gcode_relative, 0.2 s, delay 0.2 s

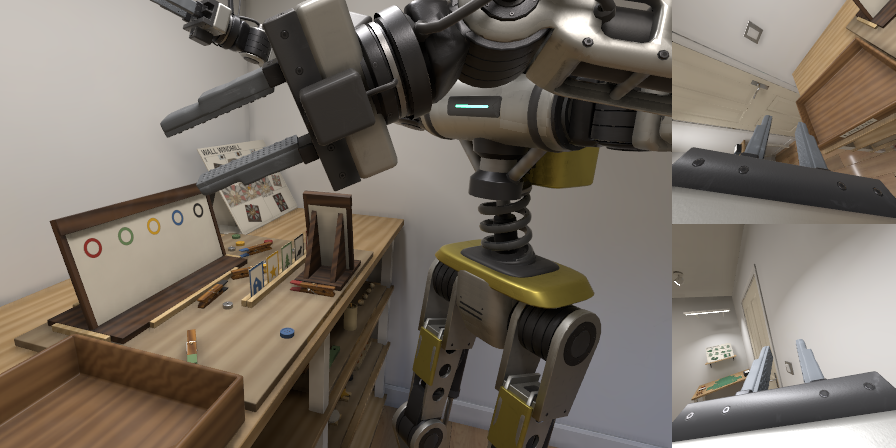R 550 -362 592, 92 18 34, 19 -98 0, 34. L 586 245 374, 83 -38 -40, -45 -5 -89, 34. Base. Camera 632 541 406, -44 -86 -27, -89 45 2

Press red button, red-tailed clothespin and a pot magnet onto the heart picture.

T1 G91 G1 X-8.8 Y-63.7 Z-42.0 A7.2 B9.0 C-10.4 S33.8
T2 G91 G1 X-47.9 Y-4.3 Z-30.7 A-5.3 B16.7 C-3.2 S33.8
